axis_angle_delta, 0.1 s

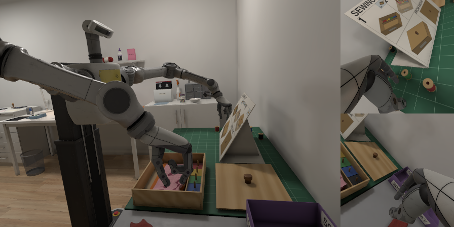R 517 -516 174, 0 0 -100, 94 34 0, 10, tips 16 32 134, 17 69 135, 7 47 80, -11 43 71. L 680 461 83, 0 0 -100, -71 71 0, 25, tips 14 -22 134, 17 -80 136, 7 -47 80, -11 -43 71. Base. Camera 615 -955 430, -21 96 -21, 98 20 -8

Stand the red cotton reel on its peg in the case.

right position: 0.0 0.0 0.0; gripper: 1.0; thumb: 0.0 0.0 0.0; index: 0.0 0.0 0.0; middle: 0.0 -0.1 0.0; ring: 0.0 0.0 0.0
left position: -1.3 -1.2 0.5; rotation: -0.75 0.43 -0.51 0.1; gripper: 2.8; thumb: 0.0 0.2 0.0; index: 0.0 -0.2 0.0; middle: 0.0 0.0 0.0; ring: 0.0 0.0 0.0
base: 0.0 0.0 0.0
